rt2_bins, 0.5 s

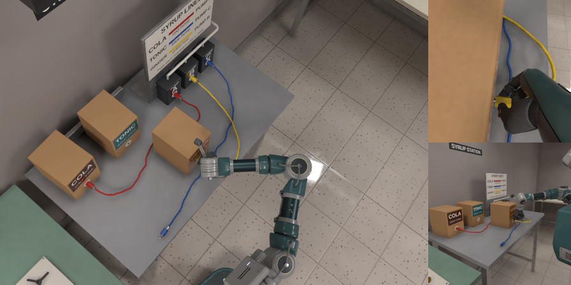R 568 -235 67, 42 33 -84, -1 -93 -37, 0, tips 10 54 116, 13 78 125, 6 45 62, -10 43 56, -22 42 51. Base. Camera 144 218 1665, 26 -32 -91, -64 -77 9

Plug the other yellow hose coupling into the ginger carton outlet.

0 136 132 129 128 128 128 255 128 128 128 128 128 128 128 128 128 128 128 128 128 128 128 128 128 128
